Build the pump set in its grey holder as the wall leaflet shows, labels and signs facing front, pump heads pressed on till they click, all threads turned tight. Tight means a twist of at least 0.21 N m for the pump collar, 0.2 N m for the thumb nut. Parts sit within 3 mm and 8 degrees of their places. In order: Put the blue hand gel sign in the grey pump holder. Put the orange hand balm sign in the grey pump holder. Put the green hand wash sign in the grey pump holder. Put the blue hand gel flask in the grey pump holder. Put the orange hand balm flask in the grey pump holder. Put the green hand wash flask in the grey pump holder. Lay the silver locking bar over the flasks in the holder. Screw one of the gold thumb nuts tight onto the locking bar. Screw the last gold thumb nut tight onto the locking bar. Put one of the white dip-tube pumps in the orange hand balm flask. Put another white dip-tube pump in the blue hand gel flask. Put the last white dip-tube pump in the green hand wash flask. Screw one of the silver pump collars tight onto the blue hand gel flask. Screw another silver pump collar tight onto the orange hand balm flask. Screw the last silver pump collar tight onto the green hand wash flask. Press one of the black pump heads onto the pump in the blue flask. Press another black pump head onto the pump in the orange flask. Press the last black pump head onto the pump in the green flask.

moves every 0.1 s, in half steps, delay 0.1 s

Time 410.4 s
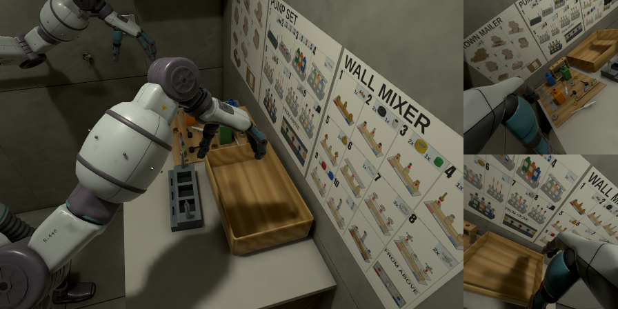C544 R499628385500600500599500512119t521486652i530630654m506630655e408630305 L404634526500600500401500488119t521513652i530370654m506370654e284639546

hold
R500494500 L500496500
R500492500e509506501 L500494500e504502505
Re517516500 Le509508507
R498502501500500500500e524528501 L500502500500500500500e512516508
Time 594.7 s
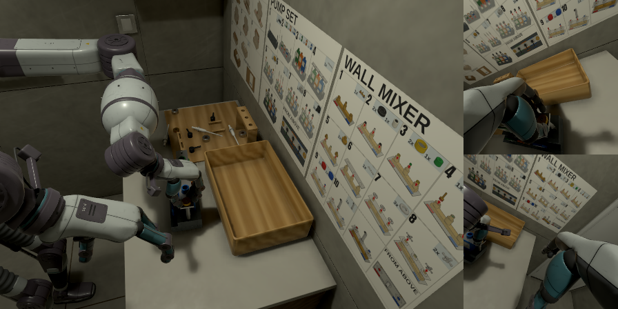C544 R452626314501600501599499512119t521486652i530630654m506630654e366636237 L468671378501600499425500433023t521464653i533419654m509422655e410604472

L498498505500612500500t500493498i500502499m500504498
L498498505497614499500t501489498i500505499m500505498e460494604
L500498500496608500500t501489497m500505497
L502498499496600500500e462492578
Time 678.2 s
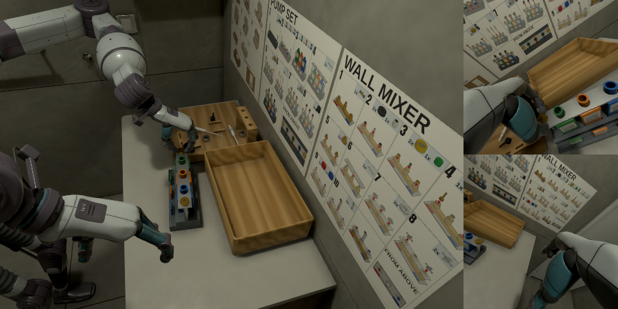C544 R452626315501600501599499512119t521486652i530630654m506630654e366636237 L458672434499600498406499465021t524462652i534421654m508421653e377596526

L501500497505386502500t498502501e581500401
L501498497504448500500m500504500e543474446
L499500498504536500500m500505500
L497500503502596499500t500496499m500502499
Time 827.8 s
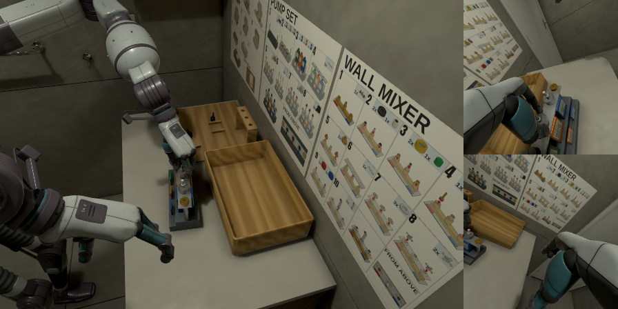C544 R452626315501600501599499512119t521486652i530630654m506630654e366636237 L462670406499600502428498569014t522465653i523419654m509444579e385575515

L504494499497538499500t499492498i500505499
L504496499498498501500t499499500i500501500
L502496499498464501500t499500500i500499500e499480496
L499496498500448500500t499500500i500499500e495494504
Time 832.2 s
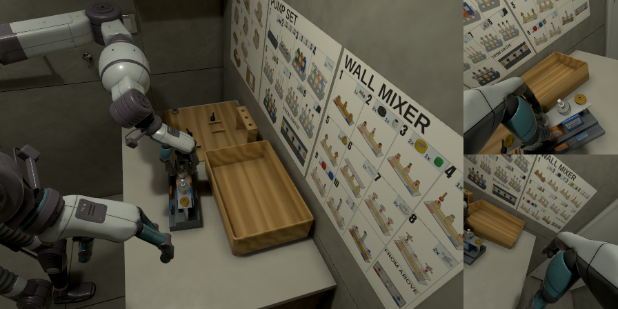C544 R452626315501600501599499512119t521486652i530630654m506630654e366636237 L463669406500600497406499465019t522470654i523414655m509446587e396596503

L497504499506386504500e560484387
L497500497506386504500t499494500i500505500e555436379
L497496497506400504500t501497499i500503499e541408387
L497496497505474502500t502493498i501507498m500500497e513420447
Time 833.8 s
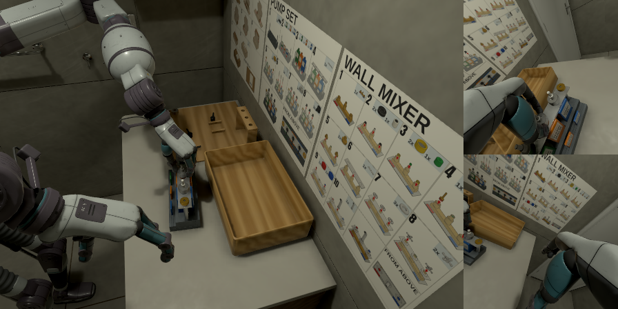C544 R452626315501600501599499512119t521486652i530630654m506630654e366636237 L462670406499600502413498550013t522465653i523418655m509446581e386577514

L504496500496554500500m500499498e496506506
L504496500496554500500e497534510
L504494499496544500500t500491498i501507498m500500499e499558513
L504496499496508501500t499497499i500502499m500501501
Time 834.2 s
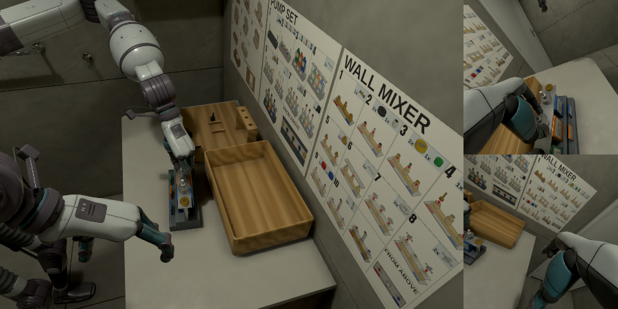C544 R452626315501600501599499512119t521486652i530630654m506630654e366636237 L462670406500600501444499583014t523466654i523419655m509444578e385582517

L502500499499470503500t499500500i500499500e498490501
L502496499501450502500i500499500e496490501
L497502499501444502500t500500499i500499500e497526508
L498504501503436501500t500500499i500498500e500564511
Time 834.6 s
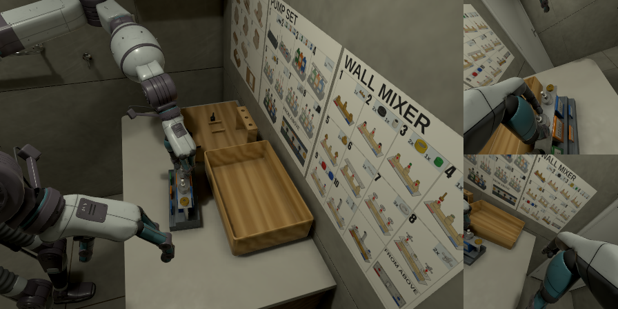C544 R452626314501600501599499512119t521486652i530630654m506630654e366636237 L462670406499600500428499569017t522468654i523418655m509445579e384583518

L499504503502428499500t500502500i499496500e506584504
L501504504502420499500t500504500i499495500
L501502502502410499500i499497500m500500502
L499500498504402500500t500502500m500501507
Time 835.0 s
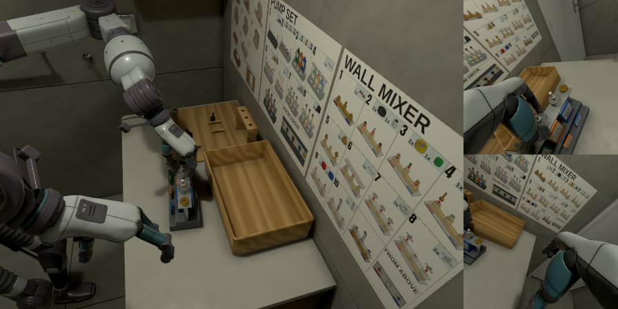C544 R452626315501600501599499512119t521486652i530630654m506630654e366636237 L463670406499600499403499524021t522471653i522413655m509445579e387595516

L496504495505394502500m500500507
L497504497505388502500t500498500m500500511e565514405
L497502499505386502500t500494500i501504500
L497502499506386504500e561492389
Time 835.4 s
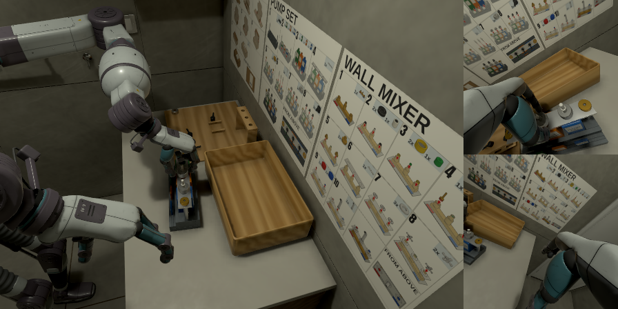C544 R452626315501600501599499512119t521486652i530630654m506630654e366636237 L462670406500600497409499459022t522472653i522413655m509446588e396598504

L497504497506386504500t500495500i501504500e556446383
L497498497508388503500t500495500i500499500e547410382
L497496497506420504500t500500499i499500500e530430413
Lt500497499i500505499m500500499
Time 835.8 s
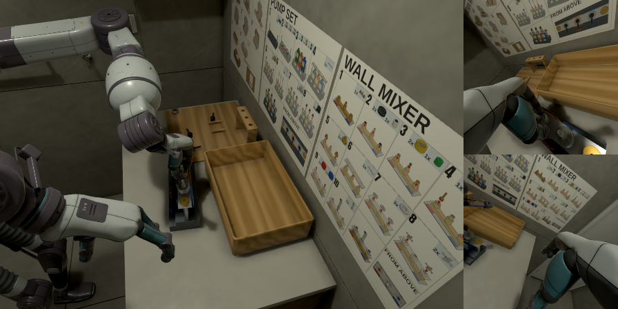C544 R452626315501600501599499512119t521486652i530630654m506630654e366636237 L463670406501600498474499404015t521465654i523414655m509446593e407587480

Lt501493498i501510498m500500496
Lt501490498i502514497
L496500500501502502500m500500496
L497500499501536502500t500490498m500500496
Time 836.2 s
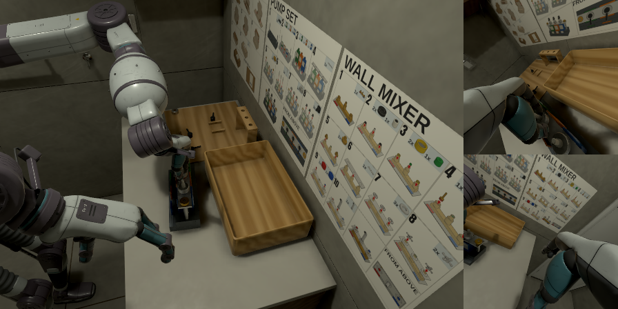C544 R452626315501600501599499512119t521486652i530630654m506630654e366636237 L463670406500600499481499402013t522464653i523416655m509446590e408586478

L496500501500580500500m500500496e476468553
L495498504499608498500m500500496
L494498507497614499500m500500496e453466592
L496500506497616499500e446478602
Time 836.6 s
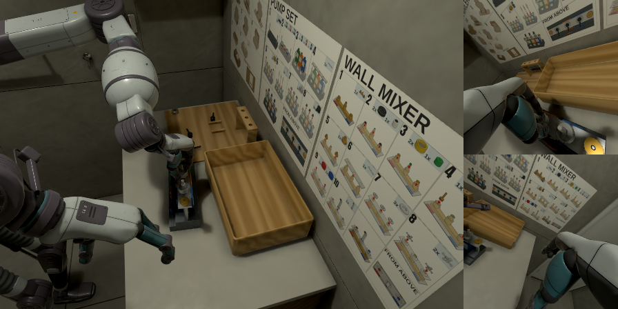C544 R452626314501600501599499512119t521486652i530630654m506630654e366636237 L462670406500600500432500427013t522464653i523416655m509446584e402580491

L497500503497616499500t500490497m500500496e439486605
L499500503496614500500
L499496503496608500500e439498589
L499500503495596498500m500499498
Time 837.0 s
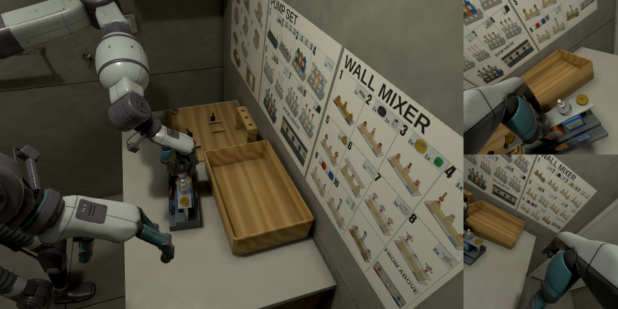C544 R452626315501600501599499512119t521486652i530630654m506630654e366636237 L462670406499600501401499489013t523464653i523417655m509445580e393578505

L501498502495582498500e464480540
L500498500496572500500e476470520
L502496499496566500500
L503498501496560500500e490488508
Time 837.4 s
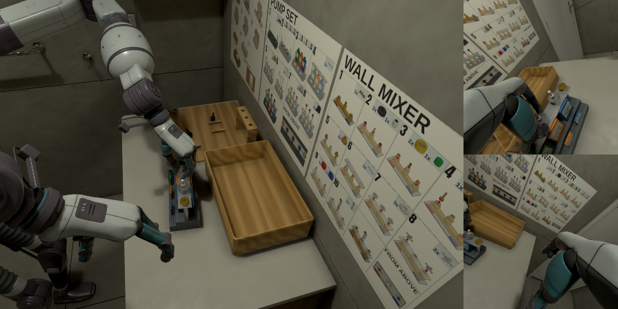C544 R452626315501600501599499512119t521486652i530630654m506630654e366636237 L462670406500600502415499552013t523464653i523417654m509444578e385574514

L503498503496554500500
L504496500498552501500
L504498500498550501500t499491498i501508498e500564517
L503498501498522501500t499496499i500504499
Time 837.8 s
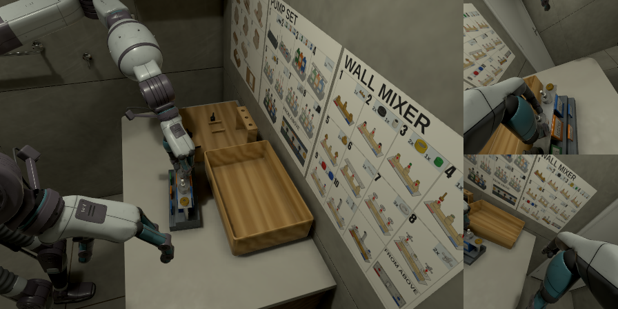C544 R452626315501600501599499512119t521486652i530630654m506630654e366636237 L462670406500600501437499578013t523464653i523418654m509444578e385575515

L503500503498482501500t500499500i500499500
L502496499500456500500t499500500i500499500e496478500
L497500499500448500500i500499500e495512509
L496502501501442502500t500500499i500499500e497550514
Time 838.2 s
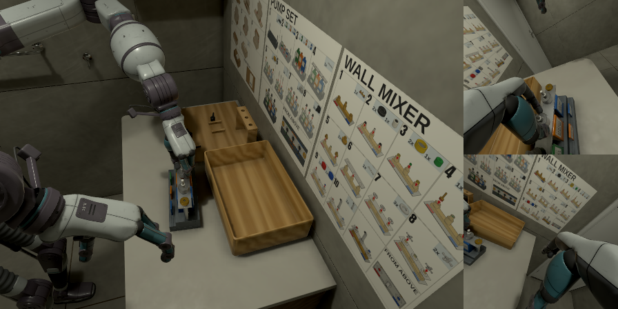C544 R452626315501600501599499512119t521486652i530630654m506630654e366636237 L462670406499600501431499572016t523466653i523416654m509444578e384579517

L499504503501434502500t501501500i500498500e504578509
L501504504502426499500t501502500e509596501
L501504502504418499500e521584483
L497500499504406499500
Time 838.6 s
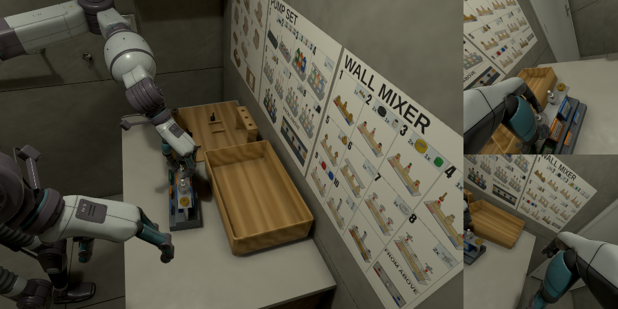C544 R452626315501600501599499512119t521486652i530630654m506630654e366636237 L462670407499600499405499531018t523467653i523414654m509444578e386595517

L497502497504398500500m500500501
L499500496504390500500t499502500m500501505e562510413
L499502498505386502500t498498500i499499500m499501514
L497500499505386502500t498496500e563510393
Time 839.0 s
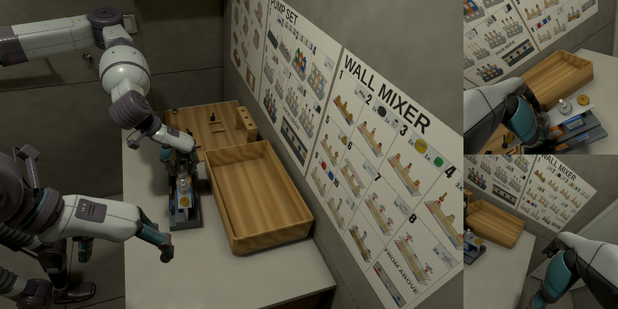C544 R452626315501600501599499512119t521486652i530630654m506630654e366636237 L462670406500600498409499459019t523469653i523414654m509445581e396600502

L497504497506386504500t499496500e560474387
L496500495506386504500t500496500i500499500e554426383
L499496496506420504500t500499500i500502500e536408408
L499496498505502502500t501495499i501507499m500500498e505424474
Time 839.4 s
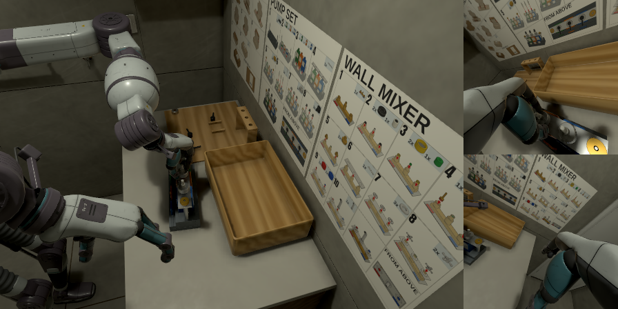C544 R452626315501600501599499512119t521486652i530630654m506630654e366636237 L462671406501600497457498410016t521465653i522412655m508446592e405595487

L499498503503576501500t501491498i501511498m500500496e478446541
L497498508500610500500i501510498
L499498507498616501500t501490498i501511498m500500496
L499498503497616499500m500500496
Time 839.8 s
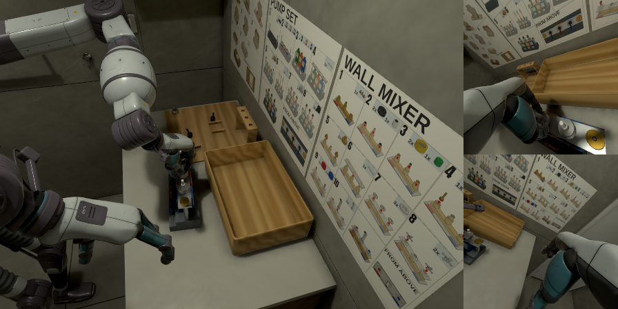C544 R452626315501600501599499512119t521486652i530630654m506630654e366636237 L462670406499600500425500434013t522464653i523415654m508446588e400583495

L500498500497614499500t500489497e438500603
L499498498496610500500m500500496e438498592
L500496500495604498500m500500496e443494577
L500496500495590498500
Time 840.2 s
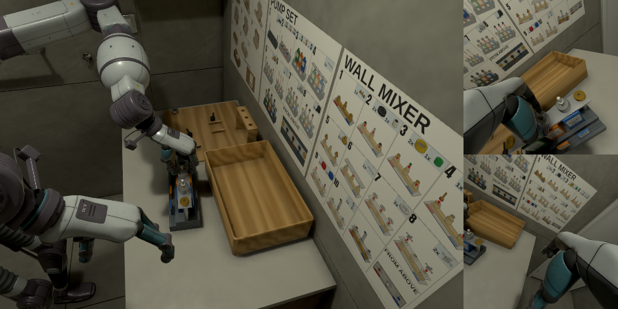C544 R452626315501600501599499512119t521486652i530630654m506630654e366636237 L462671406499600502400499498013t521463653i523415655m508445584e391582508

L500498500496578500500i502511498m500500496
L501496497496572500500e479490523
L501496497494566500500
L501496497496560500500m500499499
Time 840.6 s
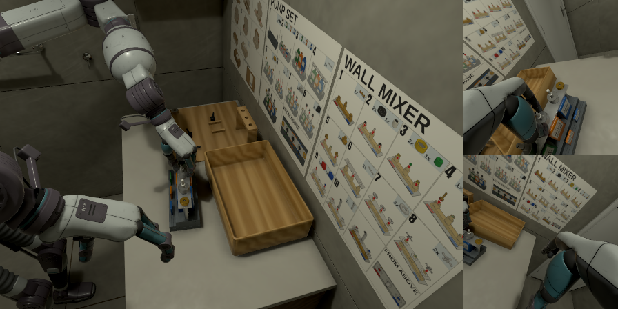C544 R452626315501600501599499512119t521486652i530630654m506630654e366636237 L462671407500600502419499559012t523463653i523416655m508445579e384580517

L501496497496556501500
L502496499498554501500t498491498i502510498e503526501
L504498500498526501500t499496499i500503499
L504498500498484501500t499500500i499499500m500501500
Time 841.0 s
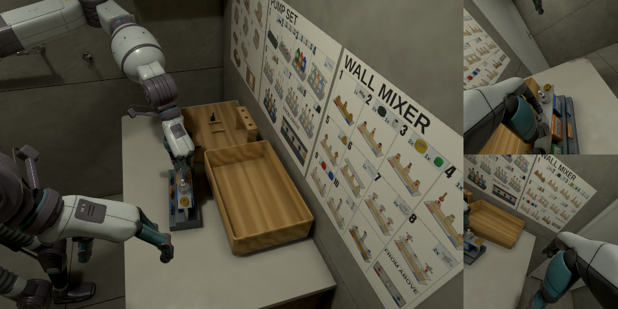C544 R452626315501600501599499512119t521486652i530630654m506630654e366636237 L462670406500600501447499585013t525464653i523417655m508445579e384583517

L500500500499454503500t498500500i499498500e497474499
L500498500501446502500i499498500e496500506
L498504501503442501500t499500499i500498500e498548512
L499502503502432499500t500501499i500497500e502580510
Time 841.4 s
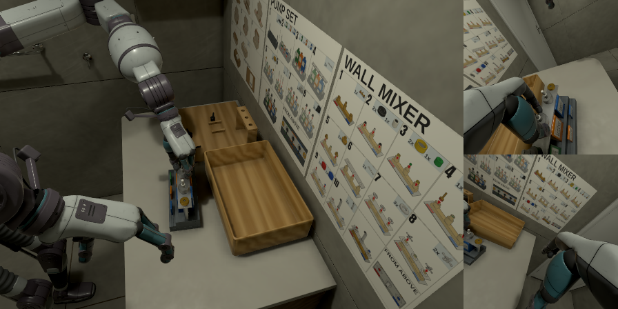C544 R452626314501600501599499512119t521486652i530630654m506630654e366636237 L462670406499600500424499565015t523465653i522415655m508445579e384584518

L500504504502424499500t500502499e510578498
L501502502502414499500t500502500
L499498498504404500500t500503501i500501500m500500504
L496502495504396500500t499503501m500500507e555508428
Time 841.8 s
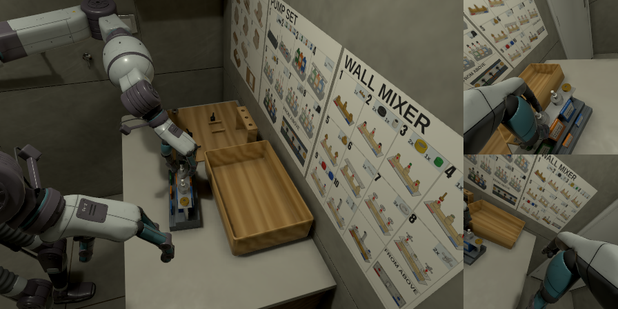C544 R452626315501600501599499512119t521486652i530630654m506630654e366636237 L462670407499600499401499514018t523467652i522412655m508445579e388595514

L498502494504390500500m500500507
L499502498505386502500t498498500i500502500m500500511e565512398
L497504499506386504500t499495500i501505500e564508392
L499502496508386503500i500505500e560464385
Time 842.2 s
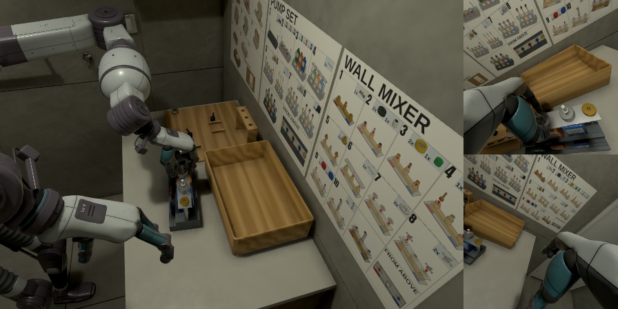C544 R452626315501600501599499512119t521486652i530630654m506630654e366636237 L462670406500600497420498440018t522468653i523414655m508446590e400597497

L496502495508386503500t500496500i500505500e552424378
L499492496507426501500t500498499i500503499e531408410
L499496498504510500500t501493498i501507498m500500497e501426480
L499500503503580501500t502489497i502512497m500501496
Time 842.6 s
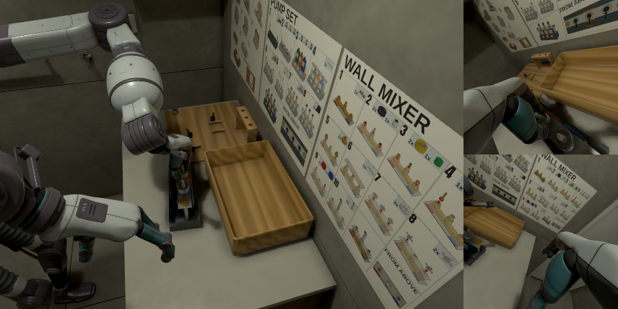C544 R452626314501600501599499512119t521486652i530630654m506630654e366636237 L462671406501600499469499405015t521466653i523416655m508446593e406583482

L498496505500610500500t502491498
L498498505498616501500t500491498i502512497m500500496
L500498500497616499500m500500496e441494606
L503498497495614498500t498491498m500500496e437492601
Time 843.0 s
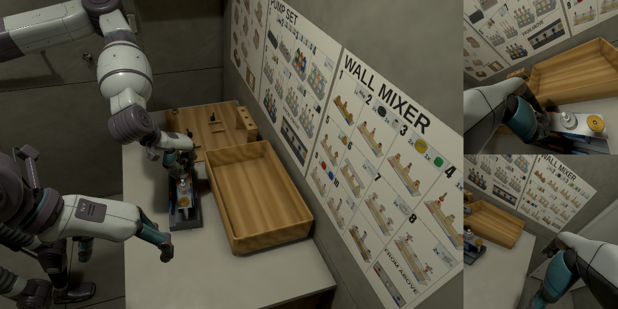C544 R452626315501600501599499512119t521486652i530630654m506630654e366636237 L462671407499600501412499453012t523464653i523417655m509446588e397580500

L501496493495610498500m500500496
L500498496496602500500e448502575
L500496494494588500500m500500496
L499498496494574500500e472494533
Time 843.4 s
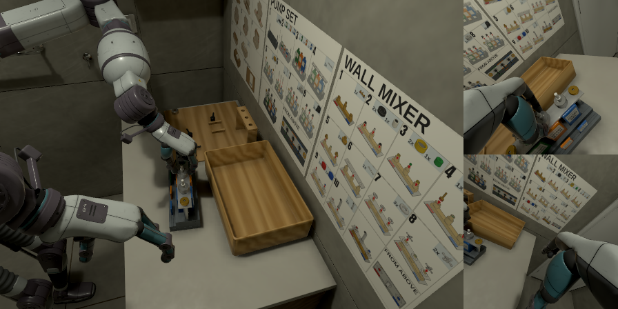C544 R452626315501600501599499512119t521486652i530630654m506630654e366636237 L462671407499600502402499518012t522464653i523416655m509446584e389579511

L499498498494568500500m500499497
L503498501496552500500e489486509
L503498503496532500500
L503498501498520501500t497490498m500499498
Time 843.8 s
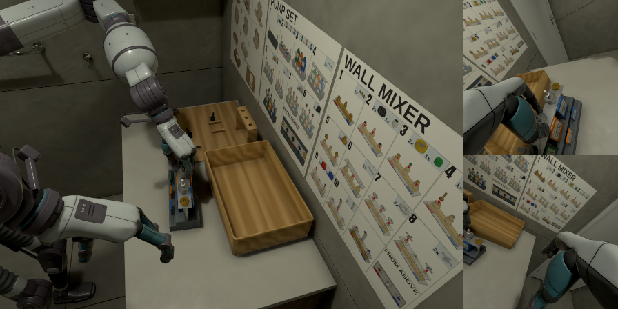C544 R452626315501600501599499512119t521486652i530630654m506630654e366636237 L462671406500600501422500563013t524465653i523417654m509445580e385576516

L501500502498516501500
L503498501500516500500
L501500502500518500500
L500500500501518502500e502502499
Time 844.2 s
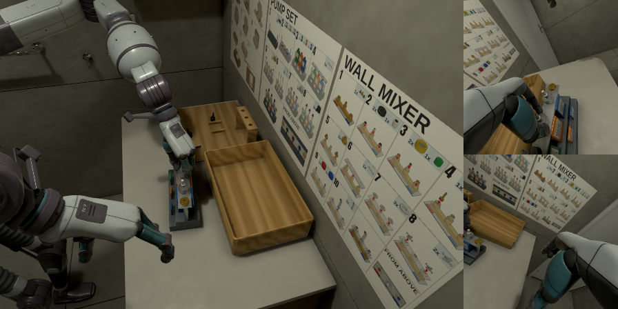C544 R452626315501600501599499512119t521486652i530630654m506630654e366636237 L462670406500600500430500571014t524465654i523418654m509444578e384577516

L503500501499516503500
L505500502500516500500
L503500503500518500500
L503500501500518500500t495489496
